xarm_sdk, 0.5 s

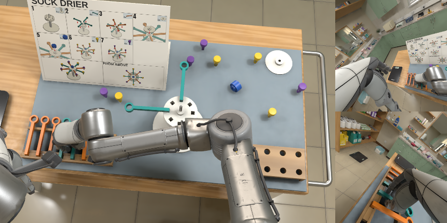R 674 -138 46, 0 0 -100, 71 70 0, 17, tips 16 33 134, 25 67 136, 7 67 135, -12 68 132. L 558 -49 483, 0 0 -100, -100 0 0, 104, tips 9 10 133, 25 -112 135, 6 -113 135, -11 -113 131. Base. Camera 258 -165 1165, 27 -23 -94, -64 -77 1
right.set_servo_cartesian([673.6, -137.9, 45.8, 179.8, 0.2, 134.6])
right.set_gripper_position(143)
right.move_thumb(15.7, 33.4, 134.4)
right.move_index(25.4, 67.2, 135.8)
right.move_middle(6.8, 67.0, 135.2)
right.move_ring(-11.7, 67.6, 131.7)
left.set_servo_cartesian([558.2, -49.1, 483.2, 179.9, 0.1, -90.0])
left.set_gripper_position(850)
left.move_thumb(8.8, 9.9, 133.1)
left.move_index(24.9, -112.5, 134.8)
left.move_middle(6.5, -112.6, 135.3)
left.move_ring(-11.4, -113.2, 131.3)
base.move(0.0, 0.0, 0.0)

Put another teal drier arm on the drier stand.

right.set_servo_cartesian([674.8, -137.1, 39.4, 180.1, 0.1, 134.6])
right.set_gripper_position(32)
right.move_thumb(16.3, 37.3, 133.6)
right.move_index(24.7, 55.2, 136.0)
right.move_middle(6.8, 59.2, 135.9)
right.move_ring(-11.7, 61.0, 130.9)
left.set_servo_cartesian([558.9, -49.2, 482.9, 179.9, 0.1, -90.0])
base.move(0.0, -0.1, 0.0)
